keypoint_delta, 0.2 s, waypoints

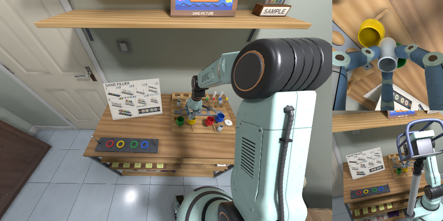R 171 579 454, 1 100 0, -92 1 -40, 24, tips 0 -20 146, 17 10 146, -18 9 146. Base. Head 0 50. Camera 768, 0 76 64, 100 0 0

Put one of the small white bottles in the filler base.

R445501471486500492513500504t500505498i493496497m506497497 E499500
